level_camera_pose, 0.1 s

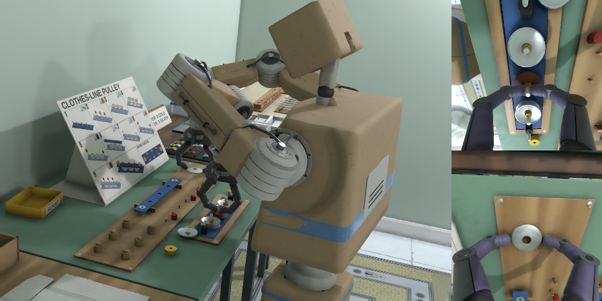R -42 629 1618, 0 100 0, 95 0 -32, 51, tips 0 -34 132, 0 34 132. L 39 618 1302, 0 100 0, -95 0 31, 8, tips 0 14 130, 0 -10 131. Base. Camera 635, 3 32 95, 100 -9 0
R490657655500600500595500468051t500500500i500500500 L510654575500600500405500531008t500500500i500500500 B500500500

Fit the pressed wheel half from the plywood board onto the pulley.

R490658654500600500595500468041t500505499i500494499 L510655575500600500405500531008t500501500i500499500
